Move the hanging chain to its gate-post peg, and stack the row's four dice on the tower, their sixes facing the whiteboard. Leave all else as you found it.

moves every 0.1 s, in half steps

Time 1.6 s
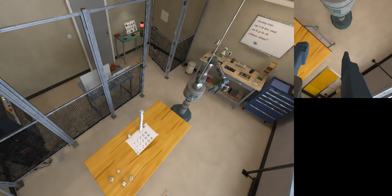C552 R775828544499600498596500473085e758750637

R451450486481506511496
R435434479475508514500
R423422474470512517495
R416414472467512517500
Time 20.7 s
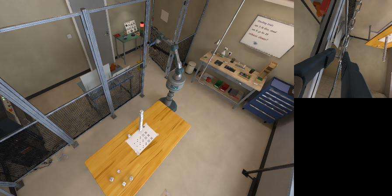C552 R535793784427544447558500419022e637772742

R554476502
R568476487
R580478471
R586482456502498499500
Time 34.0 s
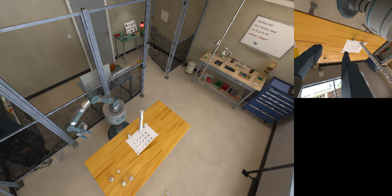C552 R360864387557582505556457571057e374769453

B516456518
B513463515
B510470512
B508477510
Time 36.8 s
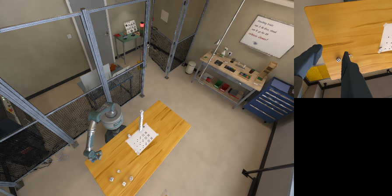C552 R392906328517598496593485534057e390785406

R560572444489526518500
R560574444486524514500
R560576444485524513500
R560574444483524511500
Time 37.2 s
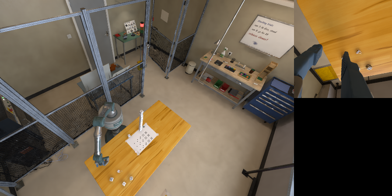C552 R404922316505599487598497517057e400796397

R560574444482522507500
R560576447481520506500
R558578448480520504500
R560578447479520502500
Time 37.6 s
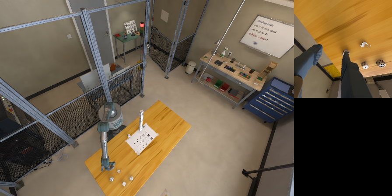C552 R416938305497597476600503502057e410811390

R558576448477520498500
R552570453479516497500
R544560460482514497500
R532542473485510497500
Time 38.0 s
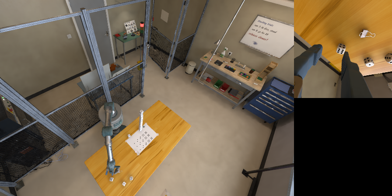C552 R427953294495593464599502490057e418827386

R520526483487506498500
R508508494
R502500499
hold
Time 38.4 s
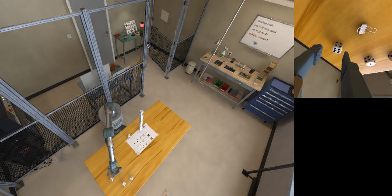C552 R430957292495591459599500487057e420831385

hold
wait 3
R497496503
hold
hold
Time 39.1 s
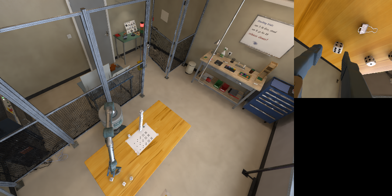C552 R430957292495591459599500487057e419831385

hold
R500504500
R499516496
R495534488500502500500
R496546483
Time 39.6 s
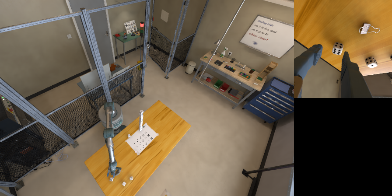C552 R429960290494591460599500487057e419836384

R495554478500502500500
R495552478
R494544484
R495532488
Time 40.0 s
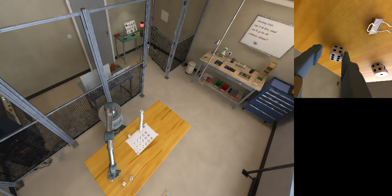C552 R428972285494592461599500486057e419850382

R496520493
R499512496
hold
hold
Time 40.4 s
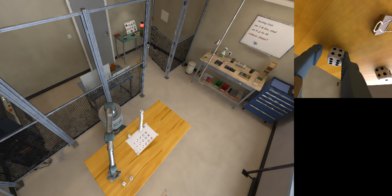C552 R428975284494592460599500486057e418856382

hold
R500496503500500500476
R500496503
hold
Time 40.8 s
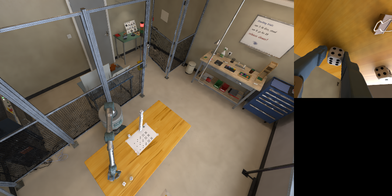C552 R428975284494592460599500486037e418856382

hold
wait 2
R498488504
R498478504
R501458504
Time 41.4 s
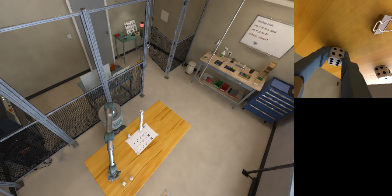C552 R428974284494591460599500486037e418854382

R501440507
R502418509
R503404516503496503500
R507400523505490509500
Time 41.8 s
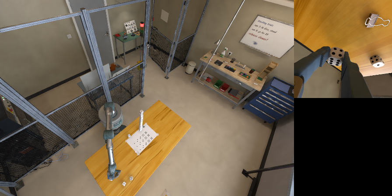C552 R428959285494591460599500487037e418839383

R509402529509486513500
R511408535511480519500
R514414541515474524500
R513418546516472525500
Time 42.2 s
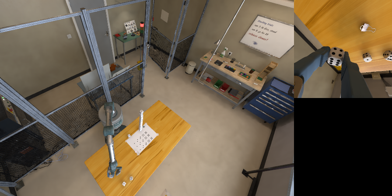C552 R430941291488593465599513501037e421822388

R513418546516472525500
R510418549515472527500
R510420549515472527500
R511420551515472527500
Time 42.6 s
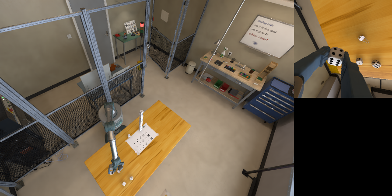C552 R433925301478593470593529522037e425809394

R511420551516470525500
R510420552516470525500
R507420552515472527500
R509420550514472525500
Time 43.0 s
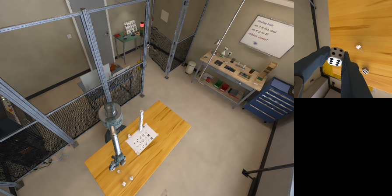C552 R435910310467591474580541543037e429797402

R510420552514472525500
R508420553515472527500
R508420553515472527500
R510418552515472527500
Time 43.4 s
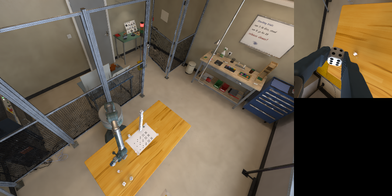C552 R436894320457587474561549562037e431787411

R510418552515470527500
R510418552513470528500
R510418552513472528500
R510420552512472527500
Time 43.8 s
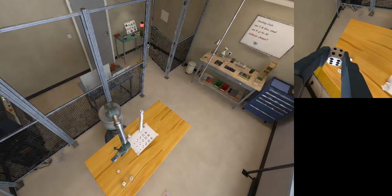C552 R438878330447580471537552577037e433778421

R509420550512472527500
R510418552513472528500
R511418553513474528500
R511418553512474527500
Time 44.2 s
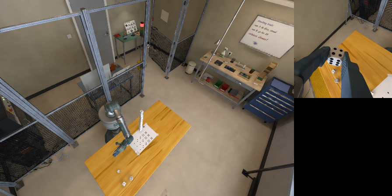C552 R440862340439572467511549586037e433770432

R510418552512474527500
R510418552512472527500
R511420553513472528500
R511420553512474527500
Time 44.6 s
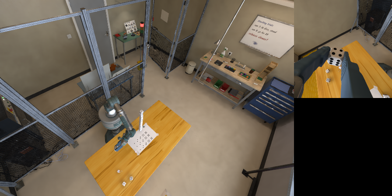C552 R442846351434564459485542590037e431764444

R511422553512474527500
R511420553512474527500
R511420553510472528500
R511420553510472528500
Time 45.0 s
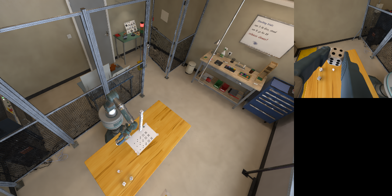C552 R445830361432555451461529587037e427758455

R510422555510474528500
R509424558512474527500
R510426555512474527500
R507432552509476523500
